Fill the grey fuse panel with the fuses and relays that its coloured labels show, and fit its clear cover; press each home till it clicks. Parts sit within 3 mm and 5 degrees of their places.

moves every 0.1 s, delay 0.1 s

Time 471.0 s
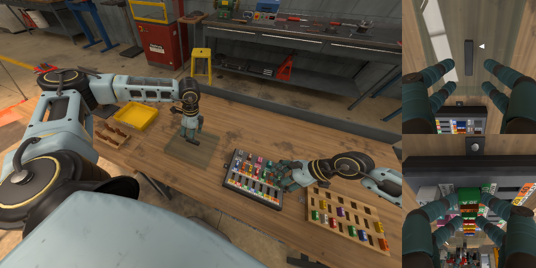C553 R575636295459589519458500409028t518479631i519523632m481516629r481484630e622560216 L492624339500600500542500591038t519527631i519473631m481473631r481527631e418557321

R500491499
R502482498
R515478490i500500499m500504501r500496501
R531480480m500504501r500496501e504492471
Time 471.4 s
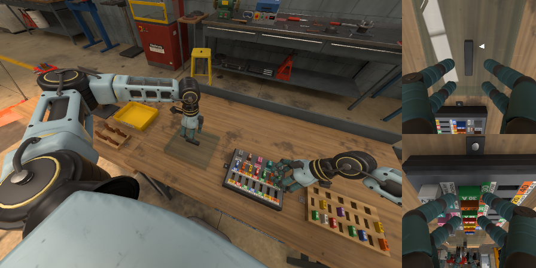C553 R575632294459589519458500409035t518474631i519526632m481520630r481480630e622559214 L492624339500600500542500591038t519527631i519473631m481473631r481527631e418557321

R544487472m500504501r500496501e503495463
R550494468t500501500e501498460
R553498467
R553500467r500499500
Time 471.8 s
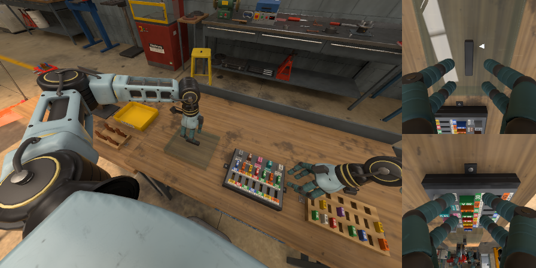C553 R591628285459589519458500409034t518475631i519525631m481524631r481476631e623557200 L492624339500600500542500591038t519527631i519473631m481473631r481527631e418557321

R550505469m500501500r500499500
R545510472
R532514480
R518516488
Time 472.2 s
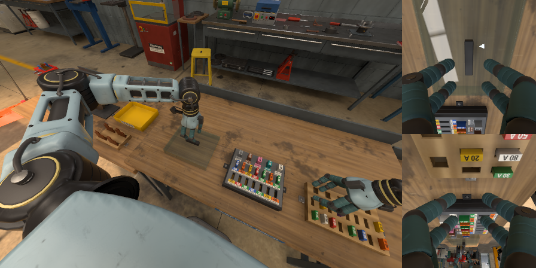C553 R608630275458589519458500409034t518475631i519525631m481525631r481475631e622559191 L492624339500600500542500591038t519527631i519473631m481473631r481527631e418557321

R507512495
R501506498
hold
hold
